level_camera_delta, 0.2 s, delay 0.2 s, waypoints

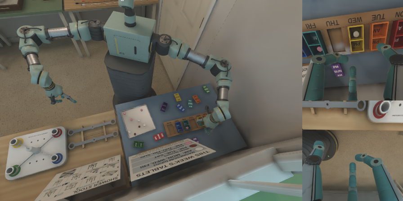R -532 860 444, 0 100 0, -98 0 21, 62, tips 0 -85 146, 13 8 147, -14 8 147. L 432 895 287, 0 100 0, 78 0 63, 60, tips 0 73 146, 18 -10 133, -18 -10 133. Base. Camera 959, 7 88 47, 100 -7 0

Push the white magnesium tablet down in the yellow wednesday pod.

R499500500500500501499t500501500i500500500m500500500 L500500489500405500501t500500500i499500500m500499500 B500500499
